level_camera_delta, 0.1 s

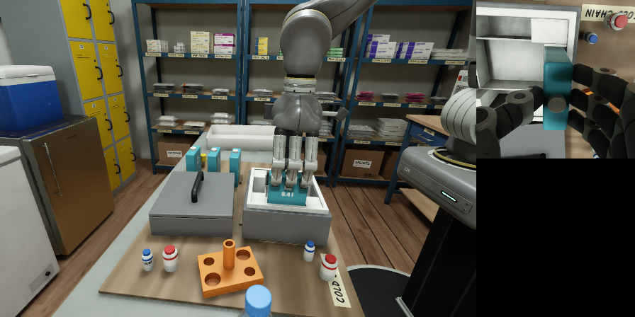R 119 240 480, -1 100 -4, -11 -4 -99, 24, tips 0 -24 175, 30 24 177, 0 24 177, -30 24 177. Base. Camera 418, 1 39 92, 100 -2 0

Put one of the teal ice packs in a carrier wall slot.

R500528500499500500485t500515494i500492498m500490497r500490497 B500500500
